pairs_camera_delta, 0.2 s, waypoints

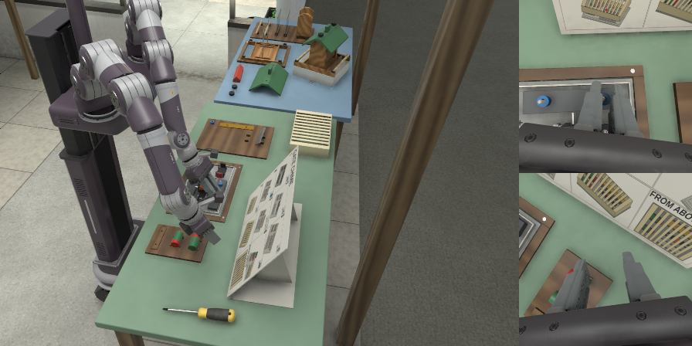R -145 179 1234, 31 53 79, 57 57 -60, 44. L -155 65 1438, 48 78 40, -38 60 -70, 14. Base. Camera 1074, 5 -75 -66

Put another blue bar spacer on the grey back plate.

R: position x=+0 y=+0 z=+0 grip=+1 | L: position x=+0 y=+5 z=+4 grip=-4 | base forward=+0 left=+0 turn_left=+0.0
